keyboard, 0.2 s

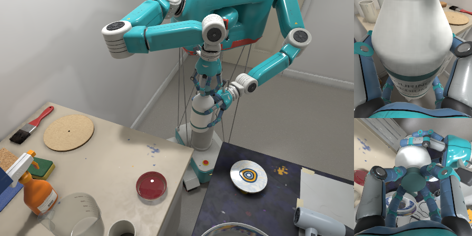R 109 522 652, -1 100 -4, 93 -1 -37, 34, tips 0 -23 123, 24 0 122, 0 24 123, -24 0 123. L 108 635 653, -83 27 -48, -52 -68 51, 102, tips 0 58 123, 58 0 123, 0 -58 124, -58 0 124. Camera 760, 1 72 70, 100 -2 0

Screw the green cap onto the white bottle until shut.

R> a1 f3 w2 i1 j1 x15 L> a1 x15
